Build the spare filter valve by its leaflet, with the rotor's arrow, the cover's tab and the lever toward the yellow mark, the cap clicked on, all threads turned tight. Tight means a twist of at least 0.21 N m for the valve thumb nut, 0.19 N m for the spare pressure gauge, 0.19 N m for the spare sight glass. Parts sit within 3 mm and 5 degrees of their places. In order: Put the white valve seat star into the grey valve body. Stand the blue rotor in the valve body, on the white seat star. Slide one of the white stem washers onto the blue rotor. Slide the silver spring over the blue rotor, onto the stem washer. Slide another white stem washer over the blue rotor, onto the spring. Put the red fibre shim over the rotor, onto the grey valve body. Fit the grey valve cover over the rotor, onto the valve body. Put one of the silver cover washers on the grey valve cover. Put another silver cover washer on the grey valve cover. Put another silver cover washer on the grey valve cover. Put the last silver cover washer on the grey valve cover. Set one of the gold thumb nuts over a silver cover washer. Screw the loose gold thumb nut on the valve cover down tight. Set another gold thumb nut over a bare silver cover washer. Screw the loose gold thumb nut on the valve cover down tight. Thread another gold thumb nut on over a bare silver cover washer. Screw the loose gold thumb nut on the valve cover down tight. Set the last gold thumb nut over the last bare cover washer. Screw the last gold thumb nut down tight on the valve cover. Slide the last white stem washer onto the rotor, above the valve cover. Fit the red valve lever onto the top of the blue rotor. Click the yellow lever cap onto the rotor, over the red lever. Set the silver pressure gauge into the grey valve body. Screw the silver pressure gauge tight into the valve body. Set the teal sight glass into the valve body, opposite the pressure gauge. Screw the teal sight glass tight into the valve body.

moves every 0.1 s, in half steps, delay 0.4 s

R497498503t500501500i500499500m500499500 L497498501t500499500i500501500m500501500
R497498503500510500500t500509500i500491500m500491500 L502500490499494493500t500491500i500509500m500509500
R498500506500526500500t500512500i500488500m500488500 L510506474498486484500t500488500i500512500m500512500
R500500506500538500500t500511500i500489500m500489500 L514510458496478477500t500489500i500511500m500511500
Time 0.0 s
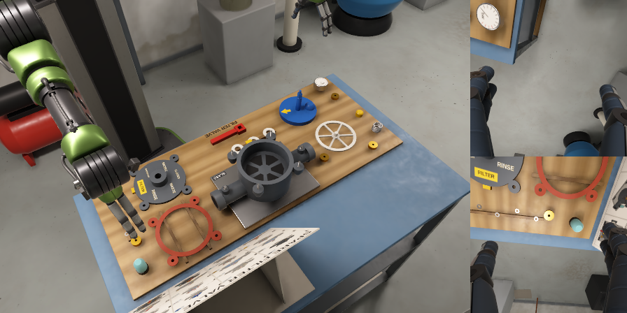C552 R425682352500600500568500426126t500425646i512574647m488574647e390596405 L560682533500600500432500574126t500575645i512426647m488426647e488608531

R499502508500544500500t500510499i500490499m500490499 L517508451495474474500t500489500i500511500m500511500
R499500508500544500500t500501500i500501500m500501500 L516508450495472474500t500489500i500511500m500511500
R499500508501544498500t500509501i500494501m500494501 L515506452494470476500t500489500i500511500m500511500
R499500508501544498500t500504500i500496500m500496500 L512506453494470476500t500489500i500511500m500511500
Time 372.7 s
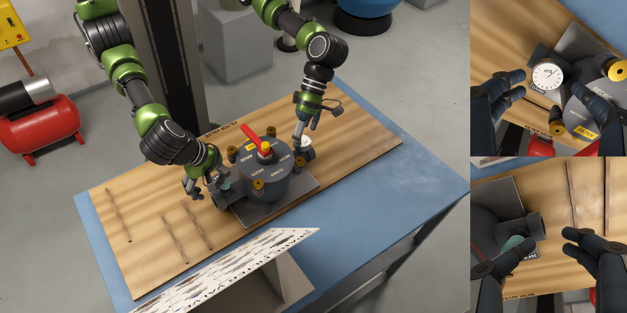C552 R474695373500600500408500462031t500477645i512525646m488525646e418627442 L540689411500600501448500415056t500537646i512464647m488464646e510629504

R544500470t500494501
R517498453
R483498450t500499500
R461498458t500501500
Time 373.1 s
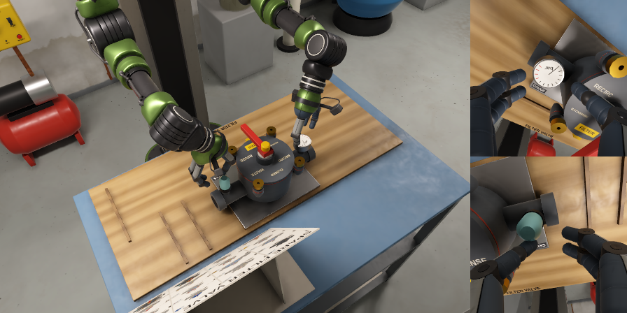C552 R480695382500600500408500461031t500477645i512525646m488525646e417629448 L539688412500600500448500415056t500537646i512464647m488464646e510629504

R448498479
R441498507t500505499
R453500537t500507499
R478502560t500506499
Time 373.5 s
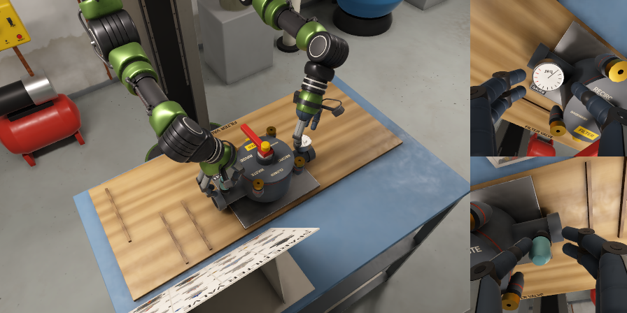C552 R483695373500600500408500461037t500470646i512525646m488525646e422625441 L540689411500600501448500415056t500537646i512464647m488464646e510629504

R509502564
R534502555t500497500
R553502530t500495501
R561502499t500493501
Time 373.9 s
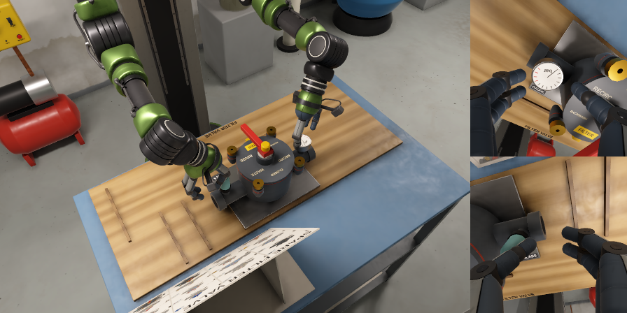C552 R474695373500600500408500461030t500478645i512525646m488525646e418627442 L540689411500600501448500415056t500537646i512464647m488464646e510629504

R546500471t500494501
R517496451t500495501
R483498450t500498501
R461498458t500501500
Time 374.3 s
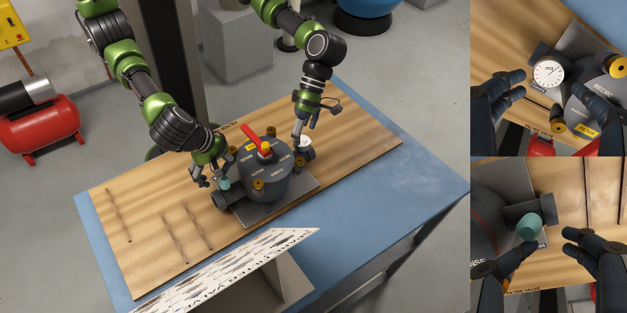C552 R479695382500600500408500461030t500478645i512525646m488525646e417629448 L539688412500600500448500415056t500537646i512464647m488464646e510629504

R448498479
R441498507t500505499
R451500536t500507499
R475500563t500506499
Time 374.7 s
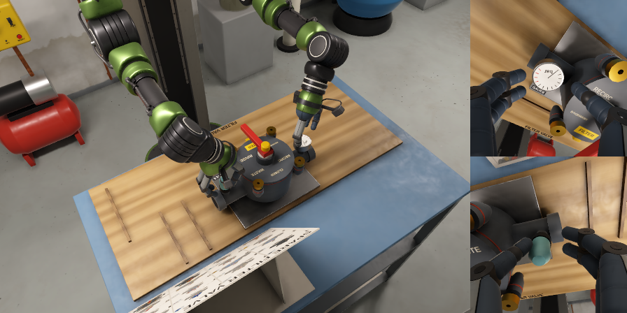C552 R483695373500600500408500461038t500470646i512525646m488525646e422625440 L540689411500600501448500415056t500537646i512464647m488464646e510629504

R507502568
R537502558t500497501
R555502530
R562502497t500496501
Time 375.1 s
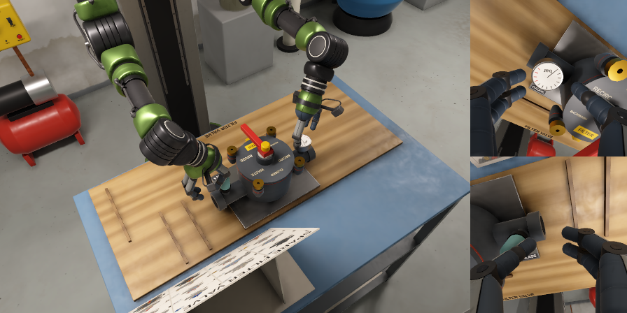C552 R474695373500600500408500461030t500477645i512525646m488525646e418627442 L540689411500600501448500415056t500537646i512464647m488464646e510629504

R549500479
R528498483
hold
hold
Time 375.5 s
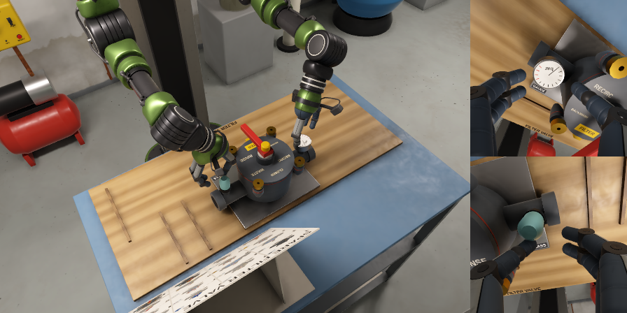C552 R480695382500600500408500461032t500476645i512525646m488525646e417629448 L540688412500600500448500415056t500537646i512464647m488464646e510629504

hold
hold
R491498479
R480496458
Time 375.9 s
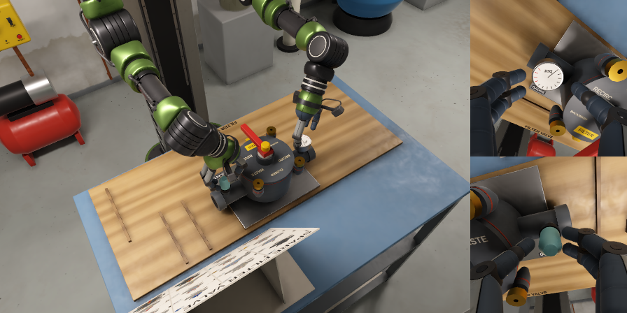C552 R485696379500600500408500461034t500474646i512525646m488525646e422627444 L540689411500600501448500415056t500537646i512464647m488464646e510629504

R466494450
R453496462
R444498490t500504499
R442500520t500506498
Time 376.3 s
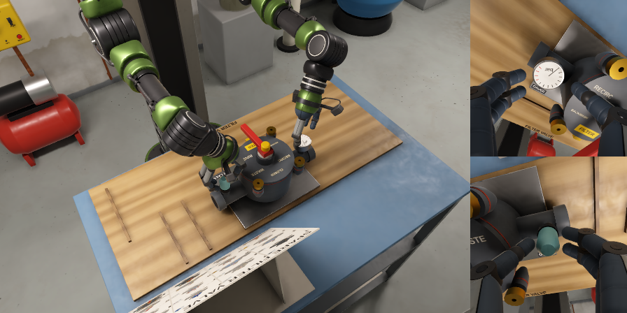C552 R484696378500600500408500461034t500474646i512525646m488525646e422627443 L540688412500600500448500415056t500537646i512464647m488464646e510629504

R463500550t500507498
R491500565
R524500559
R545502544t500497501
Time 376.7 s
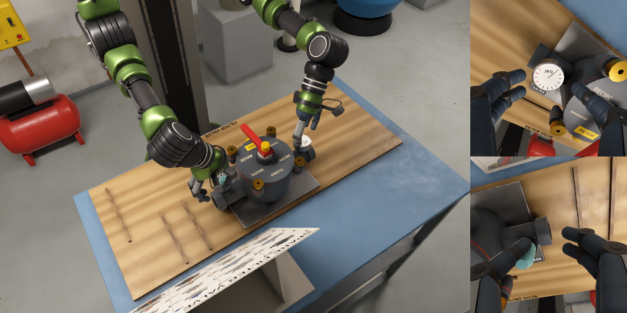C552 R477695371500600499408500461037t500471646i512525646m488525646e420625439 L540689411499600501448500415056t500537646i512464647m488464646e510629504

R555502513t500495502
R554502483t500494502
R530498458
R501498449t500497501
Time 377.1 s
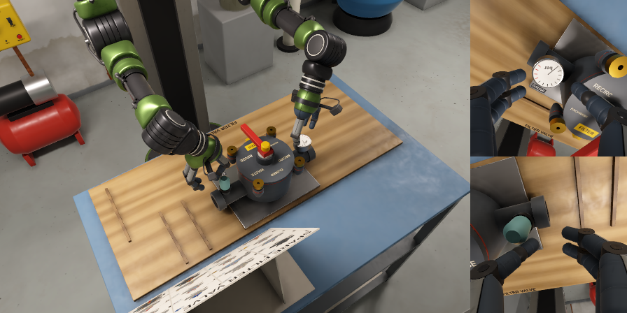C552 R476695380500600500408500461028t500480644i512525646m488525646e416629447 L539688412500600500448500415056t500537646i512464647m488464646e509629504

R471498454t500499500
R455498467t500501500
R445498493t500504499
R442500520t500507499
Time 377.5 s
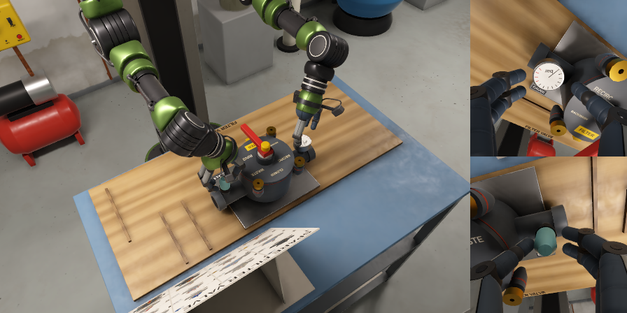C552 R484695377499600500408500461035t500473646i512525646m488525646e421627443 L540689411500600501448500415056t500537646i512464647m488464646e510629503

R460500551t500508498
R488502568t500504499
R523500565t500499500
R547500549t500497501
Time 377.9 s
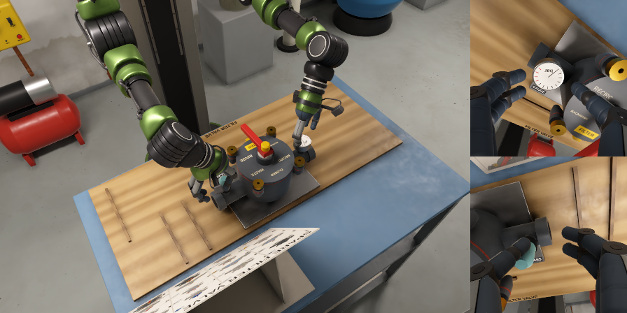C552 R477695371500600499408500461038t500470646i512525646m488525646e420625439 L540689411500600501448500415056t500537646i512464647m488464646e510629504

R559502513t500496501
R558502484
R539500479
R515498489t500499500
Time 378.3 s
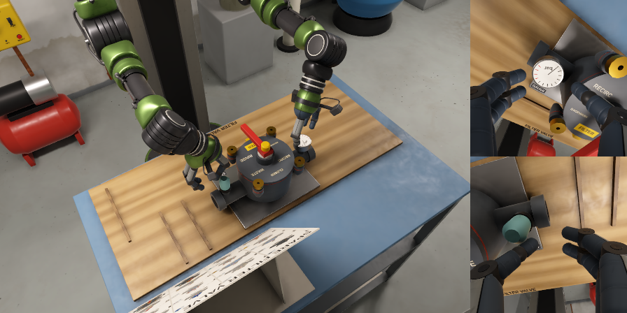C552 R476695381500600500408500461030t500478644i512525646m488525646e416629448 L539688412500600500448500415056t500537646i512464647m488464646e509629504

hold
hold
hold
R490498481
